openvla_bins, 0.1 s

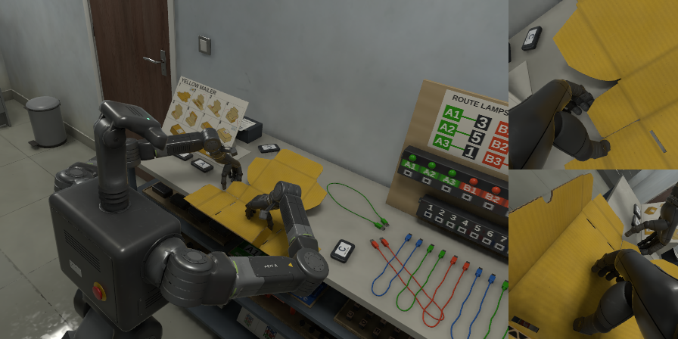R 20 187 1442, 3 75 66, -78 -40 49, 79, tips 15 0 124, 21 93 126, 4 93 125, -13 94 122, -27 92 108. L -93 58 1604, -5 95 31, -64 20 -74, 58, tips 15 -11 125, 21 -83 125, 4 -84 125, -13 -85 122, -28 -87 109. Base. Camera 1805, 7 -84 -54

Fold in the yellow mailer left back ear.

128 128 128 128 128 128 170 128 128 128 128 128 128 128 128 128 128 128 128 128 128 128 125 128 118 129 128 128 145 128 125 128 128 129 128 128 128 128 128 129 128 128 129 128 128 128 128
